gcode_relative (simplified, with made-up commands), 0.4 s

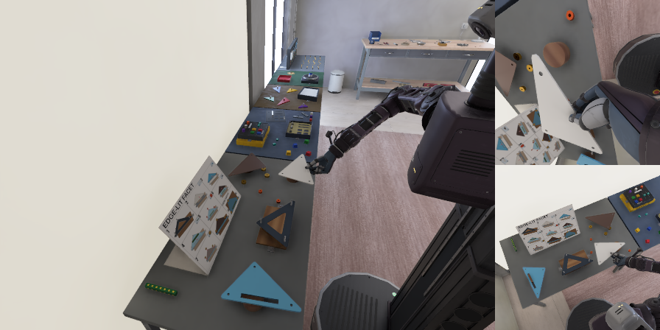R 425 -174 888, 74 66 -12, -9 -9 -99, 0, tips 13 35 104, 19 45 105, 6 44 105, -9 36 47, -19 35 43. Base. Camera 281 657 1501, 36 -72 -59, -90 -43 -3

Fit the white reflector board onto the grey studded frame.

G91 G1 X3.5 Y3.6 Z-1.1 A-0.3 B0.1 C-0.1 S0.0
M100 (base) -33.3 102.5 0.1
